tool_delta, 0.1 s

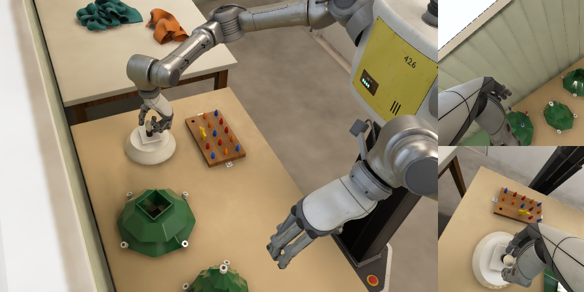R -170 954 929, -47 88 -2, 88 47 3, 31, tips 15 27 134, 26 74 136, 6 74 135, -11 44 71. L 184 617 350, 0 100 0, 91 0 41, 104, tips 9 10 133, 25 -112 135, 6 -113 135, -11 -113 131. Base. Camera 1059, 4 75 66, 100 -6 0

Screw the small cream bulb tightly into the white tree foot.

R501500500500476454499t500500500i500500500m500500500r500500500 L500500500
